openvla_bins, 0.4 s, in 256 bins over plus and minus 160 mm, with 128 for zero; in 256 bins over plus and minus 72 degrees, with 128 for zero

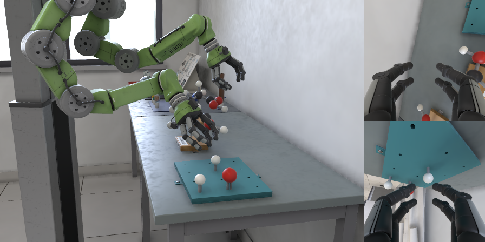R 78 65 1120, 53 78 -32, 67 -16 72, 33, tips 19 -25 146, 18 24 146, -18 25 146, -18 -24 146. L 199 -150 1373, 53 84 14, -80 55 -24, 47, tips 18 31 146, 18 -31 146, -18 -31 146, -18 31 146. Base. Camera 444, 0 -97 -26

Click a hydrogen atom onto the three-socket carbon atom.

134 146 136 128 127 125 68 128 128 128 128 128 128 128 128 128 128 128 128 128 128 128 128 128 128 95 128 128 128 128 128 128 128 128 128 128 128 128 128 128 128
